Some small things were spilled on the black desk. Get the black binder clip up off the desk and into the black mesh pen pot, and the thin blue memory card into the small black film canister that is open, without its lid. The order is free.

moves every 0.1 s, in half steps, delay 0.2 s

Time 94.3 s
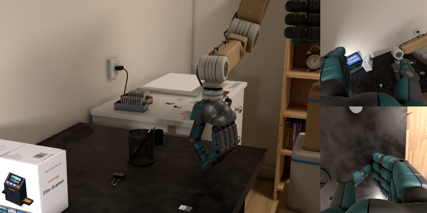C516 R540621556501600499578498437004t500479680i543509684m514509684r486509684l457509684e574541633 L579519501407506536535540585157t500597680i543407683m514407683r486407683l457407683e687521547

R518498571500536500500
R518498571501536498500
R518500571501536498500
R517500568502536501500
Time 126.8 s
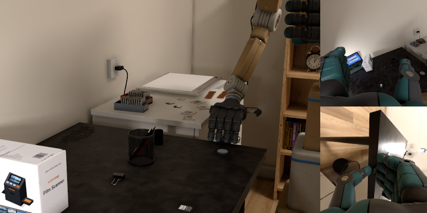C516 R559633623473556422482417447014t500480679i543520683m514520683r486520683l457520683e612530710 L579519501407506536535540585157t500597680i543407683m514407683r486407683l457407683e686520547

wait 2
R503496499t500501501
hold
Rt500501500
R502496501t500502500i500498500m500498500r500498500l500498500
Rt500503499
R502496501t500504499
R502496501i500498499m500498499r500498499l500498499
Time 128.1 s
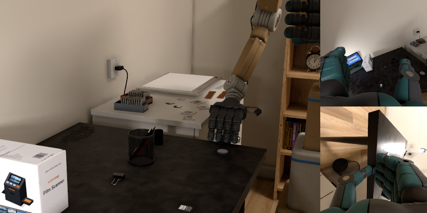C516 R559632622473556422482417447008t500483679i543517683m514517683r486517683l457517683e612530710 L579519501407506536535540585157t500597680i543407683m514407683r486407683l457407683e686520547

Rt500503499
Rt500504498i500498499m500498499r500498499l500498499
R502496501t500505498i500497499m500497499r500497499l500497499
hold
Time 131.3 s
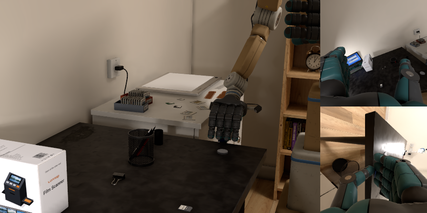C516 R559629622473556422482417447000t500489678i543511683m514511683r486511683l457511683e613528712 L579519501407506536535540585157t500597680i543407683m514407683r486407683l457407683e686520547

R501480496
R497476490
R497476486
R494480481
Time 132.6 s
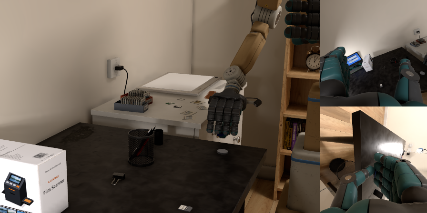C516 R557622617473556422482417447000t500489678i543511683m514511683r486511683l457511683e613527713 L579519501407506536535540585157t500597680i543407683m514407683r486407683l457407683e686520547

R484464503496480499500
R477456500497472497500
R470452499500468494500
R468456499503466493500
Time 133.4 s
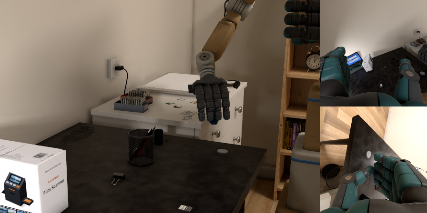C516 R546608616510559420497420440000t500489678i543511683m514511683r486511683l457511683e580517719 L579519501407506536535540585157t500597680i543407683m514407683r486407683l457407683e686520547

R470492495529478498500
R472498496532482501500t500502500
R472504496532486506500
R474510496535490509500t500503499m500498499
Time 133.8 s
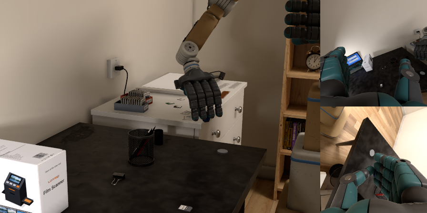C516 R538607615524576440509437423000t500489678i543511683m514511683r486511683l457511683e564514714 L579519501407506536535540585157t500597680i543407683m514407683r486407683l457407683e687520547

R475516497536496512500
R476520495536500513500
R479526494533504515500t500504498r500498499
R479530494532508517500t500505498i500498499m500497499r500497499l500498499
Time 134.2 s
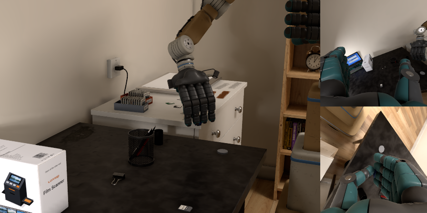C516 R533611615520589460515457411000t500489678i543511683m514511683r486511683l457511683e559517706 L579519501407506536535540585157t500597680i543407683m514407683r486407683l457407683e687520547

R482534495530510518500
R486534497525508518500
R494528500517506513500
R500522500508504507500i500498500l500498500
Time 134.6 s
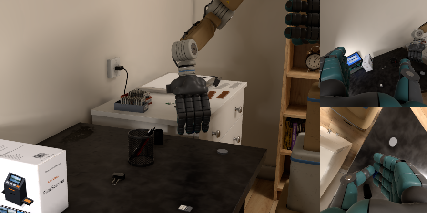C516 R528620614506598481513480403000t500491678i543510682m514510682r486510682l457510682e563527695 L579519501407506536535540585157t500597680i543407683m514407683r486407683l457407683e687520547

R500524500503502503500
R500524500503502503500t500504499
R500518500
R503510499501500503500
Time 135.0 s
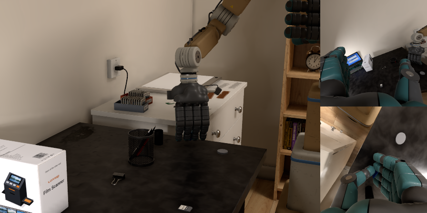C516 R527625614503599484512484402000t500491678i543510682m514510682r486510682l457510682e566531691 L579519501407506536535540585157t500597680i543407683m514407683r486407683l457407683e687521547

R504504501i500498499r500497499l500498499
R502500501m500497499
R501500503
hold
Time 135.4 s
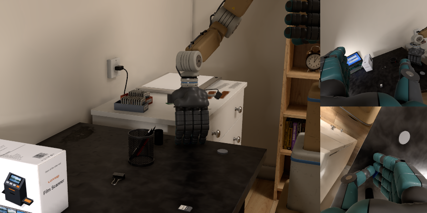C516 R528627614502599485512485402000t500491678i543510682m514510682r486510682l457510682e567532690 L579519501407506536535540585157t500597680i543407683m514407683r486407683l457407683e687520547

Ri500497499l500497499
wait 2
R501502503
hold
Rt500504499
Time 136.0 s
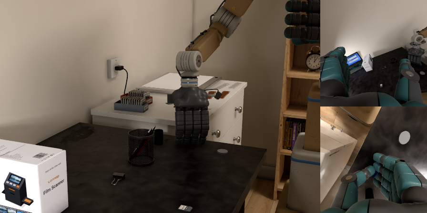C516 R527627614502599485512485402000t500492678i543509682m514509682r486510682l457509682e567532690 L579519501407506536535540585157t500597680i543407683m514407683r486407683l457407683e687520547

R502502501
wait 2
Rt500502500i500499500m500499500r500498500l500499500
Rt500500499i500499500m500499500r500499500l500499500
Rt500499500i500501500m500501500r500501500l500501500
Rt500498500i500502500m500502500r500502500l500502500
Rt500497501i500503500m500503500r500503500l500503500
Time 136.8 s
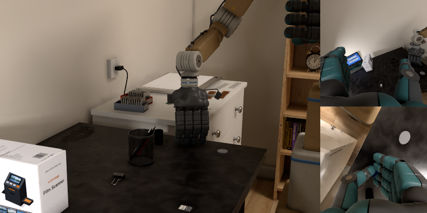C516 R527627614502599485512485402000t500491678i543510683m514510683r486510683l457510683e567533690 L579519501407506536535540585157t500597680i543407683m514407683r486407683l457407683e686520547

Rt500496501i500503500m500503500r500503500l500503500
Rt500490502i500504500m500504500r500506500l500504500
Rt500487503i500504500m500504500r500506500l500504500
Rt500485503r500504500
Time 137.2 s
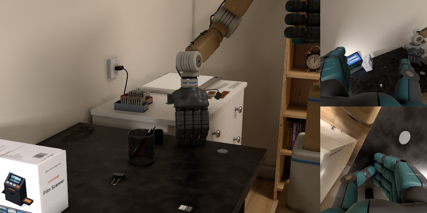C516 R527627614502599485512485402000t500491677i543513683m514513683r486513683l457513683e567533689 L579519501407506536535540585157t500597680i543407683m514407683r486407683l457407683e687520547

Rt500484504
R502502507500502500500t500484504
R501500509500506500500t500484504
R501498509500514500500t500485504
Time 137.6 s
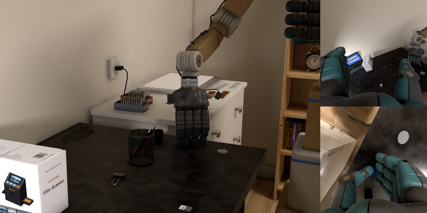C516 R527627613502599484512484402007t500484678i543517683m514517683r486517683l457517683e567532689 L579519500407506536535540585157t500597680i543407683m514407683r486407683l457407683e687520547

R502498507500526500500t500487504
R500498504500532500500t500489504
R501496503500534500500t500491504
R503496503498536499500t500493503
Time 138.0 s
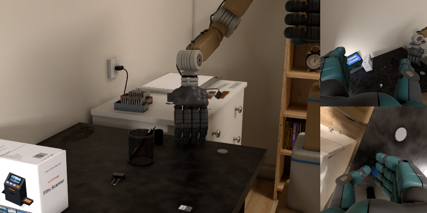C516 R527626613500599484498484401015t500476680i543517683m514517683r486517683l457517683e567532690 L579519501407506536535540585157t500597680i543407683m514407683r486407683l457407683e687520547

R503496503498536499500t500496502
R503496503498536499500t500498502
R501494503500534500500t500501501
R501494503500530500500t500503500
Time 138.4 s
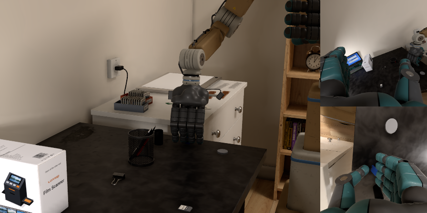C516 R526625613495599484473483405019t500472682i543517683m514517683r486517683l457517683e569533691 L579519501407506536535540585157t500597680i543407683m514407683r486407683l457407683e687520547

R502494501497522501500t500505499
R502494501497512501500t500507498
hold
Rt500505498
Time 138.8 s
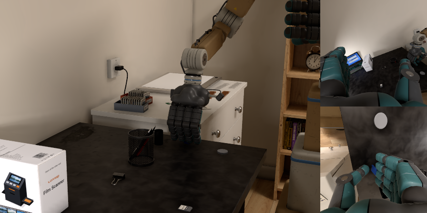C516 R526625613492598484455483413017t500474683i543517683m514517683r486517683l457517683e570533692 L579519501407506536535540585157t500597680i543407683m514407683r486407683l457407683e687520547

hold
hold
hold
hold
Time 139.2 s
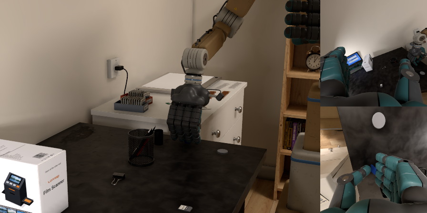C516 R526625613492598484454482413012t500479681i543517683m514517683r486517683l457517683e570533692 L579519501407506536535540585157t500597680i543407683m514407683r486407683l457407683e687520547

R503498503500506500500
R502498505500512500500
R502498505500516500500
R502498505500518500500
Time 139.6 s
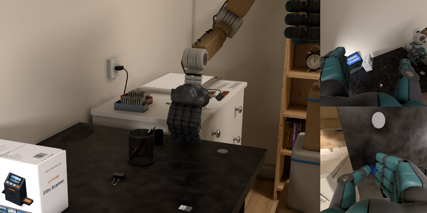C516 R526625614492598485452483414012t500479681i543517683m514517683r486517683l457517683e570533692 L579519501407506536535540585157t500597680i543407683m514407683r486407683l457407683e687520547

R503498508500520500500
R503498508500518500500
R502496505500514500500
R501496503500508500500
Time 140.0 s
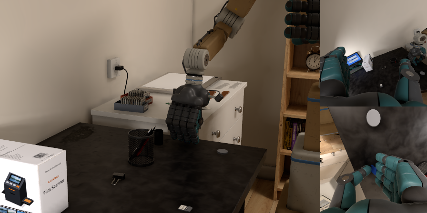C516 R526625615490599486440483422012t500479681i543517683m514517683r486517683l457517683e571533693 L579519501407506536535540585157t500597680i543407683m514407683r486407683l457407683e687520547

hold
hold
Rt500503500i500498501m500498501r500498501l500498501
Rt500506500i500496501m500496501r500496501l500496501
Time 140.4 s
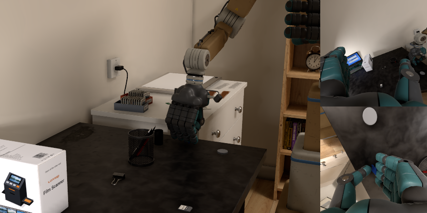C516 R526625615489599487436483425012t500479681i543517683m514517683r486517683l457517683e572533692 L579519501407506536535540585157t500597680i543407683m514407683r486407683l457407683e687520547

Ri500496500m500496500r500496500l500496500
Rt500506500i500494500m500494500r500494500l500494500
Rt500506500i500494500m500494500r500494500l500494500
Rt500506500
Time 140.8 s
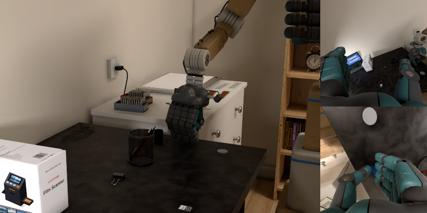C516 R526625615489599487436483425004t500483681i543514684m514514684r486514684l457514684e572533692 L579519501407506536535540585157t500597680i543407683m514407683r486407683l457407683e687520547

Rt500503498i500500499m500500499r500500499l500500499
Rt500508497i500497499m500497499r500497499l500497499
Rt500506498
Rr500497499
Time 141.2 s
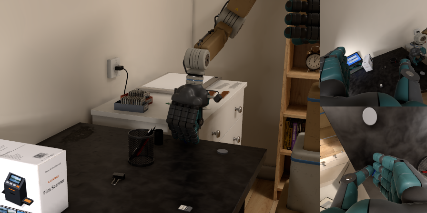C516 R526625615489599487436483425000t500488680i543509683m514509683r486509683l457509683e571533692 L579519501407506536535540585157t500597680i543407683m514407683r486407683l457407683e687520547

hold
Rr500497499
Rt500505498
Ri500497499m500497499l500497499
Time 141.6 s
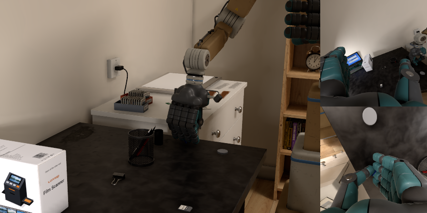C516 R526625615489599487436483425000t500489680i543508683m514508683r486508683l457508683e571533692 L579519501407506536535540585157t500597680i543407683m514407683r486407683l457407683e687520547

R504492501
R502486501500502500500t500506498r500496499
R499478502500504500500
R499474504500508500500
R496470505500514500500i500497499m500497499l500497499
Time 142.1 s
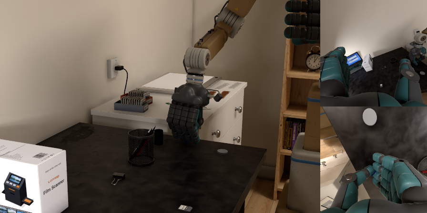C516 R526623615489599487435483426000t500490680i543508683m514508683r486508683l457508683e571533693 L579519501407506536535540585157t500597680i543407683m514407683r486407683l457407683e687520547

R492468505500522500500t500507497r500496498
R486468508500528500500t500508496i500496498m500496498r500495498l500496498
R483470511500532500500t500509496
R483474511500536500500t500510496i500495498m500495498r500494498l500495498
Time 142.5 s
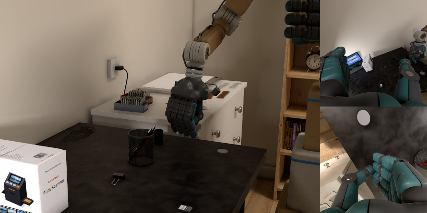C516 R523617616487599489424483437000t500490680i543508683m514508683r486508683l457508683e567530695 L579519501407506536535540585157t500597680i543407683m514407683r486407683l457407683e687520547

R483476511500536500500t500511495
R484476509500536500500
R484478509500534500500
R484480509500534500500
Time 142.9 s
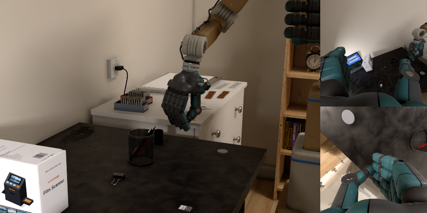C516 R519612619485599493410483460000t500490680i543507683m514507683r486507683l457507683e563527696 L579519501407506536535540585157t500597680i543407683m514407683r486407683l457407683e687520547

R482480508500536500500
R482482508500536500500
R484484509502534501500
R484484509502534501500
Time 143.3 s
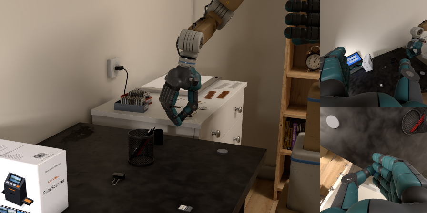C516 R515609620484599497403483482000t500490680i543507683m514507683r486507683l457507683e559525696 L579519501407506536535540585157t500597680i543407683m514407683r486407683l457407683e687520547

R484486509499536502500
R483488511499536502500
R481488510500534500500
R482490508500534500500
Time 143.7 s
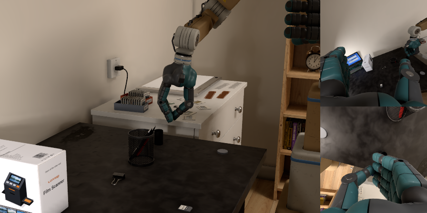C516 R511606622483598502402483509000t500490680i543507683m514507683r486507683l457507683e556523694 L579519501407506536535540585157t500597680i543407683m514407683r486407683l457407683e687520547

R484492509500536500500
R483492511500536500500
R484494509500534500500
R485496507500530500500
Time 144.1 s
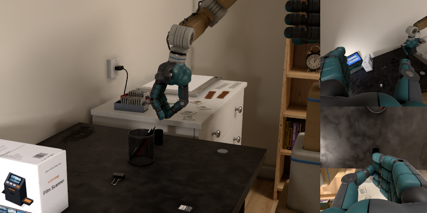C516 R507605624484599506408483535000t500490680i543507683m514507683r486507683l457507683e552521692 L579519501407506536535540585157t500597680i543407683m514407683r486407683l457407683e687520547

R486498508500526500500
R491498507499520502500
R496498505499514502500
R499496502
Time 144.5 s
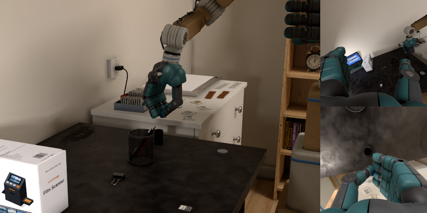C516 R503605625486599510419483556000t500490680i543507683m514507683r486507683l457507683e550520690 L579519501407506536535540585157t500597680i543407683m514407683r486407683l457407683e687521547

hold
hold
hold
R502500490500500506500
R501502475499502515500
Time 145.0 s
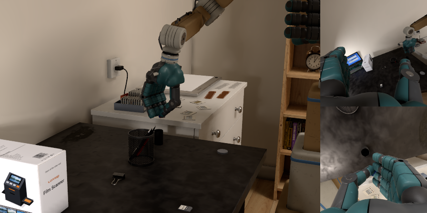C516 R503605626486598510420483558000t500490680i543507683m514507683r486507683l457507683e550520690 L579519501407506536535540585157t500597680i543407683m514407683r486407683l457407683e687521547

R499506459497502525500
R498510450497500531500
R501512453498500527500
R501512464499500521500
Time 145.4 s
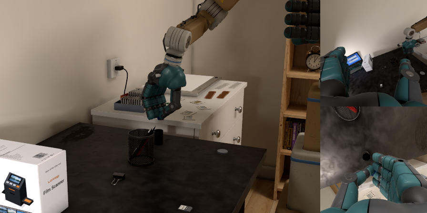C516 R502607619474596509424473559000t500490680i543507683m514507683r486507683l457507683e557529685 L579519501407506536535540585157t500597680i543407683m514407683r486407683l457407683e687520547

R500512483499500513500
R501510496
R501508503
R503506503
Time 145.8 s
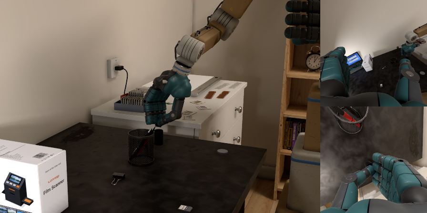C516 R501610612462592509427464559000t500490680i543507683m514507683r486507683l457507683e563535680 L579519500407506536535540585157t500597680i543407683m514407683r486407683l457407683e687521547

R502504501
R504504500
R506502500
R506500502t500510496r500494497
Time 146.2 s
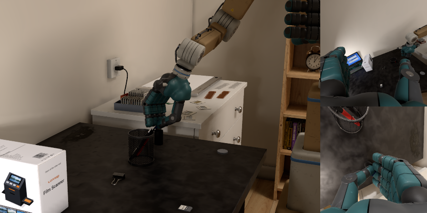C516 R501613613462592508427464559000t500490680i543507683m514507683r486507683l457507683e564535679 L579519501407506536535540585157t500597680i543407683m514407683r486407683l457407683e687521547

R507500505
hold
R502498501502500490500
R498496499503500482500
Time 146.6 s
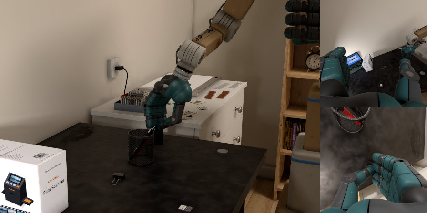C516 R502614613462592508427464559000t500490680i543507683m514507683r486507683l457507683e565536679 L579519501407506536535540585157t500597680i543407683m514407683r486407683l457407683e687521547

R494496498506500479500
R494498498507500477500
R494498498505500476500
R496498500504500478500
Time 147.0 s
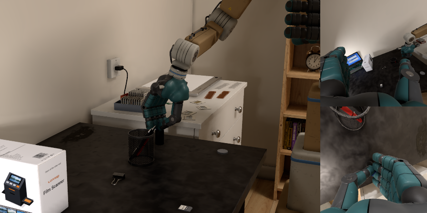C516 R501614612476596512423473558000t500490680i543507683m514507683r486507683l457507683e557532675 L579519501407506536535540585157t500597680i543407683m514407683r486407683l457407683e687520547

R497498501
R499498502501500496500
hold
R501500503
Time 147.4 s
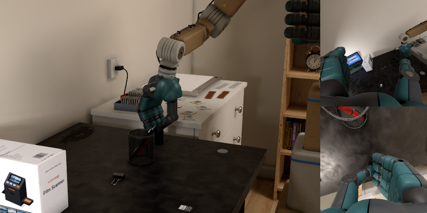C516 R500614612486598514420480557000t500490680i543507683m514507683r486507683l457507683e553530671 L579519501407506536535540585157t500597680i543407683m514407683r486407683l457407683e687521547

hold
hold
Rt500507497i500496499m500496499r500495498l500497499
Rt500502499i500499499m500499499r500498499l500499499
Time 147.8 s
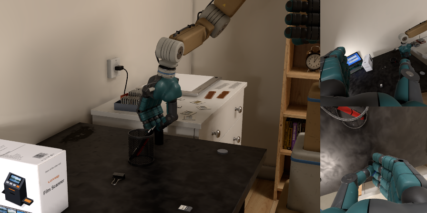C516 R500614612486598514420481557000t500490680i543507683m514507683r486507683l457507683e552530671 L579519501407506536535540585157t500597680i543407683m514407683r486407683l457407683e687521547

R503498503t500499500i500501500m500501500r500501500l500501500
Rt500499500i500501500m500501500r500501500l500501500
Rt500498500i500502500m500502500r500502500l500502500
Rt500497500i500502500m500503500r500503500l500502500
Rt500493500i500506500m500506500r500506500l500506500
